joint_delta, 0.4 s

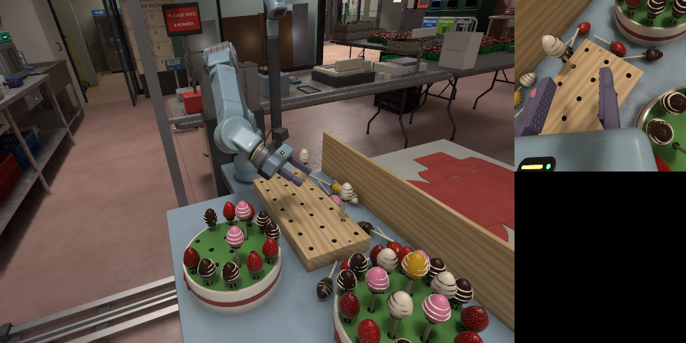R joints 39 23 25 100 56 51 56, 640 -54 198, 67 58 -46, 67 -74 5, 53. Torso joints 350. Base. Camera 1153 -314 556, -83 26 -50, 34 94 -7

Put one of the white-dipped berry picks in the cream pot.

R424507515536552414510500 B500500500
